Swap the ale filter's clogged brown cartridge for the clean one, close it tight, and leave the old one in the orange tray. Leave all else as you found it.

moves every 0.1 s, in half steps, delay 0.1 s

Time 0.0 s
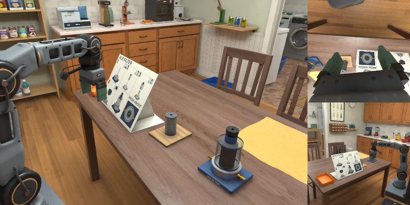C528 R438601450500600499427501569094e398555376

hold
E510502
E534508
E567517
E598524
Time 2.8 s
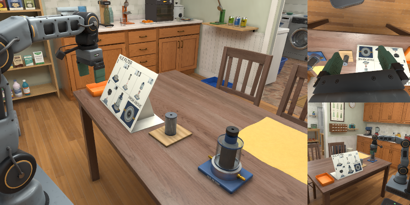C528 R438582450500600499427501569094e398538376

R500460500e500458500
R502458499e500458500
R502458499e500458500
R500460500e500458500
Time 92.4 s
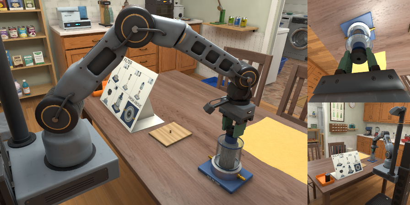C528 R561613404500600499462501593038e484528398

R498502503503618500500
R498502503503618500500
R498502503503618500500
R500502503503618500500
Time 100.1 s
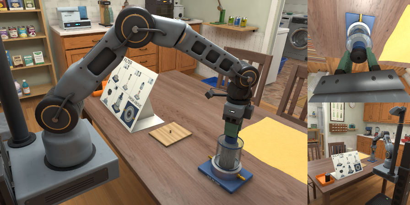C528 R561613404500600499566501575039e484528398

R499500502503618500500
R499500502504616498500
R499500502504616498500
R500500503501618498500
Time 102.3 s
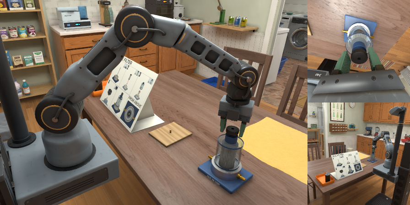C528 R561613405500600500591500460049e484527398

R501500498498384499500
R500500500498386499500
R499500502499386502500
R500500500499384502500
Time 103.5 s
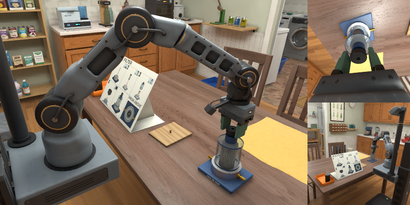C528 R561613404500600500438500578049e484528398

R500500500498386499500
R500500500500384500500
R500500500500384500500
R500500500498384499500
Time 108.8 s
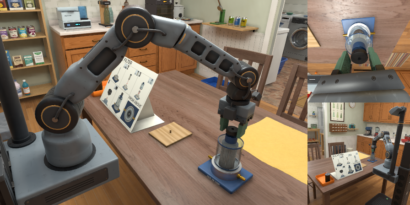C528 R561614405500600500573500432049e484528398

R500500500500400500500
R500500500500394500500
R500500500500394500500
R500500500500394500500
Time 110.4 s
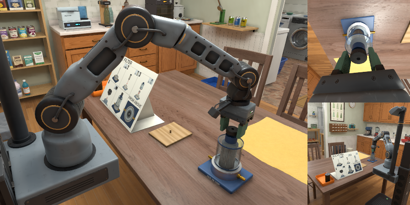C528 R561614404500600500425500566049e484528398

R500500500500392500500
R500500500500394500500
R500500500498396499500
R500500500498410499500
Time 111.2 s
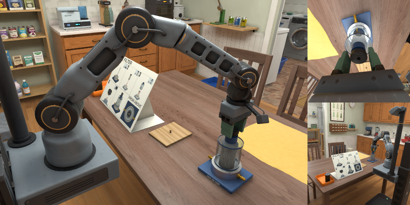C528 R561614404500600500418500442049e484528398

R500500500500500500500
hold
R500500500500500500460
R500500500500500500460
R500500500500500500460
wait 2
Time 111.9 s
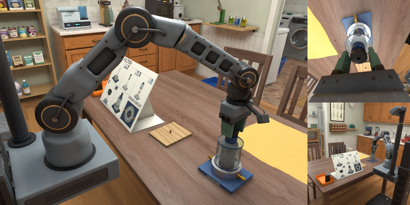C528 R561614404500600500419500442049e484528398

R500500500500500500460
hold
hold
R500500500500506500500
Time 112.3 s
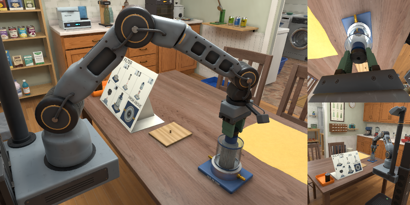C528 R561614404500600500419500442038e484528398

R500500500500528500500
R500500500500556500500
R500500500500582500500
R500500500500600500500
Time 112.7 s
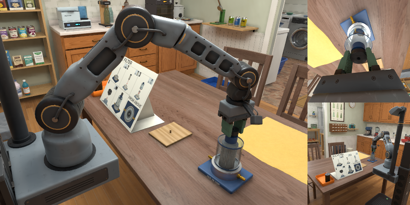C528 R561614404500600500405500469038e484528398

R500500500502606501500
R500500500502608501500
R500500500502608501500
R500500500502608501500
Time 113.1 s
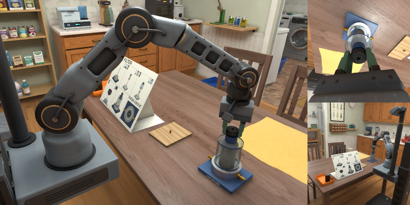C528 R561614404500600499412500548038e484528398

R498500499503606500500
R497500500503608500500
R497500500503608500500
R497500500503608500500
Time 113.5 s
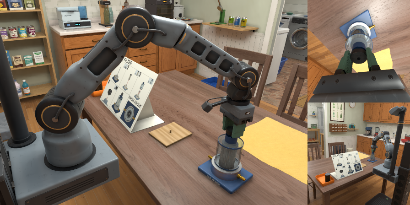C528 R561614404500600499475501597038e484528398

R499500502503608500500
R499500502503608500500
R499500502503608500500
R499500502504608498500
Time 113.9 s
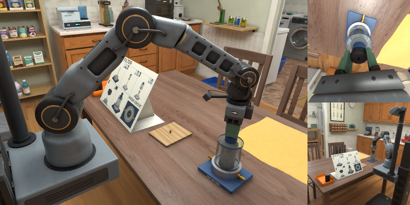C528 R561614404500600498555501584038e484528398

R499500502504606498500
R499500502504606498500
R499500502504600498500
R499500502502588497500
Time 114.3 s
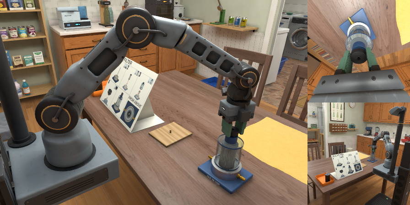C528 R561614404499600499598501518038e484528398

R500500503501576498500
R500500503501568498500
R500500503501560498500
R500500503501554498500
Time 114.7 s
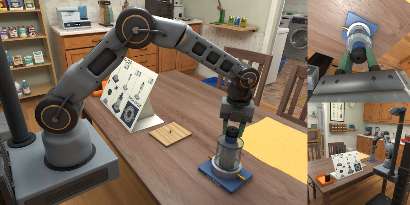C528 R561614404499600500593501464038e484528398

R500500503501546498500
R500500503501540498500
R500500503501536498500
R500500503501532498500
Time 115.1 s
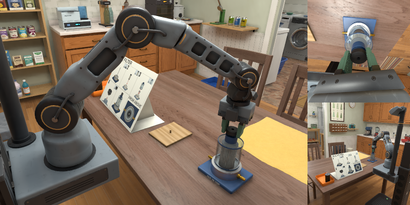C528 R561614404499600500577500437038e484528398

R500500503500520500500
R499500502500510500500
hold
hold
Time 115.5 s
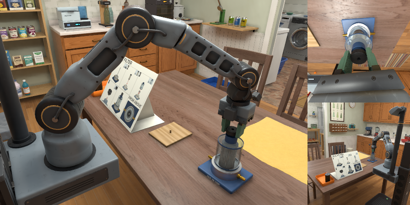C528 R561614404500600500571500429038e484528398

R497500500500504500540
R497500500500504500540
R497500500500504500540
R500498500500502500540
R503498500500500500540
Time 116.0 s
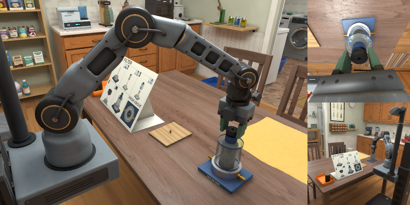C528 R560614404500600500570500428052e484528398

R500500500500500500533
hold
R500500500
hold
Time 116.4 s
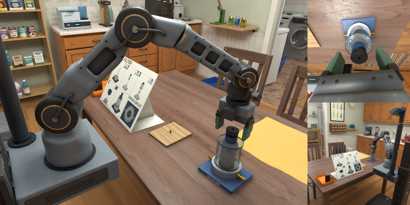C528 R560614404500600500570500428088e484528398

hold
R500490500
R500470500
R497446500
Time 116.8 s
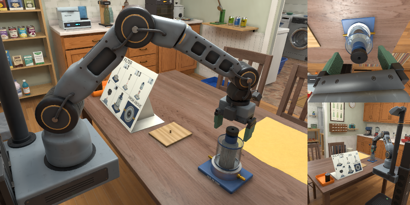C528 R561613404500600500570500428094e484528398

R496430499
R484424498
R465432497
R446442496
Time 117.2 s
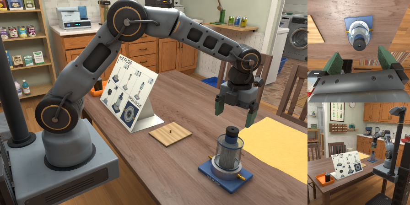C528 R559599404500600500570500428094e478523398

R436454493
R442466495
R456476496
R474486498
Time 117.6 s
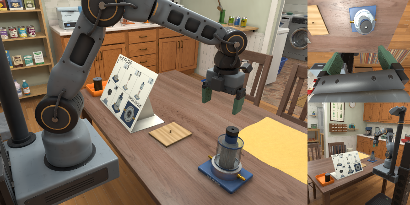C528 R546588403500600500569500428094e465514396

hold
hold
hold
hold
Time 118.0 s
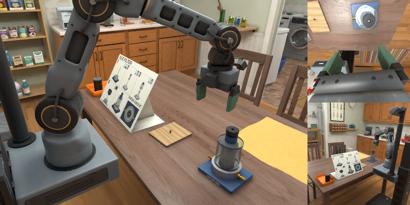C528 R543586403500600500570500428094e462513396

hold
hold
hold
hold
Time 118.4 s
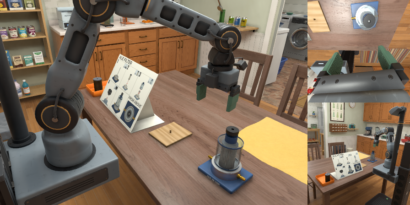C528 R543586403500600500570500428094e462513396

hold
hold
hold
hold
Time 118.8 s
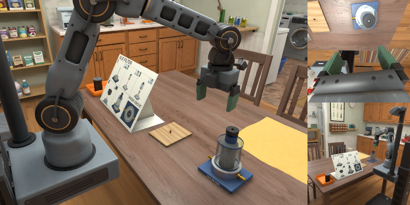C528 R543586403500600500570500428094e462513396

done
